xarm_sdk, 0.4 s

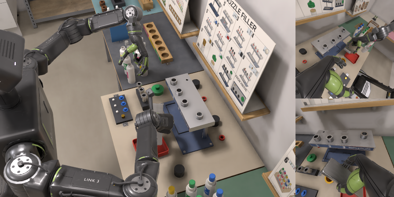R 492 43 134, -18 62 -77, 95 -9 -30, 51, tips 15 11 124, 24 77 125, 6 77 125, -10 43 56, -22 42 51. L 438 241 266, -69 -37 -62, -70 55 45, 72, tips 15 -3 124, 23 -90 126, 6 -90 125, -10 -40 66, -21 -39 59. Base. Camera 287 -735 1151, 15 66 -74, 96 -27 -5
right.set_servo_cartesian([492.5, 42.5, 134.2, -158.8, -34.7, 71.8])
right.set_gripper_position(448)
right.move_thumb(14.8, 11.0, 124.3)
right.move_index(24.0, 76.7, 125.2)
right.move_middle(6.3, 76.6, 125.4)
right.move_ring(-10.2, 42.6, 55.8)
right.move_little(-22.0, 41.7, 51.0)
left.set_servo_cartesian([437.8, 241.2, 266.1, 144.2, -39.8, -103.3])
left.set_gripper_position(636)
left.move_thumb(14.8, -3.1, 124.4)
left.move_index(23.5, -90.0, 125.7)
left.move_middle(6.0, -89.8, 125.0)
left.move_ring(-9.8, -40.1, 66.2)
left.move_little(-21.4, -38.9, 59.4)
base.move(0.0, 0.0, 0.0)

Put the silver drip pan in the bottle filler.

right.set_servo_cartesian([484.2, 21.5, 171.2, -126.9, -43.3, 37.2])
right.set_gripper_position(318)
right.move_thumb(15.9, 32.9, 121.3)
right.move_index(22.8, 65.2, 123.5)
right.move_middle(6.0, 66.6, 123.0)
right.move_ring(-10.2, 43.5, 55.4)
right.move_little(-21.7, 41.5, 50.5)
left.set_servo_cartesian([438.3, 175.0, 242.3, 115.9, -46.1, -61.6])
left.move_thumb(14.9, -3.7, 124.4)
left.move_index(23.4, -90.0, 125.7)
left.move_ring(-9.9, -40.2, 65.5)
left.move_little(-20.9, -38.9, 59.3)
base.move(0.0, 0.1, 0.0)
